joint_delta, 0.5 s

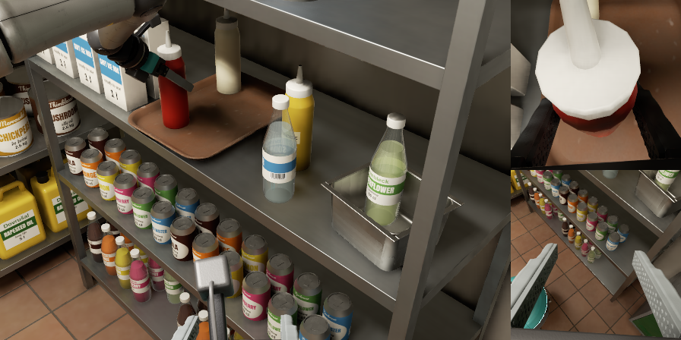R joints 39 44 -20 104 -76 88 -50, 399 -97 244, 2 82 -58, 100 0 3, 80. L joints 100 37 120 96 140 58 -111, 229 684 106, 46 55 -70, 77 -64 1, 60. Torso joints 417. Camera 421 -452 693, -1 81 -59, 100 1 0

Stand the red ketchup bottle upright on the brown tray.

L499499503501505496500513
